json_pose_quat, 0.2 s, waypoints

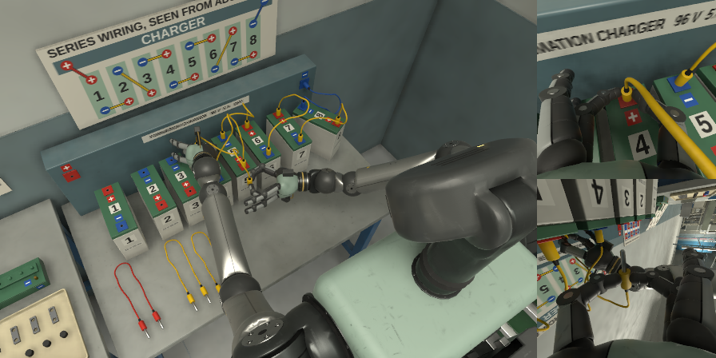R 589 5 959, 48 88 -1, -88 48 -1, 9, tips 0 -16 128, 23 82 144, 0 11 130, -23 82 144. L 818 69 930, 83 -19 -53, -29 -95 -11, 12, tips 0 16 144, 23 -79 145, 0 -14 146, -23 -78 145. Base. Camera 10 307 1918, 48 -31 -82, -51 -86 2
{"right": {"position": [0.589, 0.005, 0.959], "rotation": [0.607, -0.365, 0.608, 0.358], "gripper": 0.009, "thumb": [0.000, -0.016, 0.128], "index": [0.023, 0.082, 0.144], "middle": [0.000, 0.011, 0.130], "ring": [-0.023, 0.082, 0.144]}, "left": {"position": [0.818, 0.069, 0.930], "rotation": [0.023, 0.859, -0.155, 0.487], "gripper": 0.012, "thumb": [0.000, 0.016, 0.144], "index": [0.023, -0.079, 0.145], "middle": [0.000, -0.014, 0.146], "ring": [-0.023, -0.078, 0.145]}, "base": [0.000, 0.000, 0.000]}

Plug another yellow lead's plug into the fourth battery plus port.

{"right": {"gripper": 0.000, "thumb": [0.000, -0.007, 0.124], "middle": [0.000, -0.003, 0.121]}, "left": {"position": [0.805, 0.072, 0.937], "rotation": [0.022, 0.860, -0.156, 0.486], "thumb": [0.000, 0.016, 0.143], "middle": [0.000, -0.012, 0.145], "ring": [-0.023, -0.079, 0.145]}}
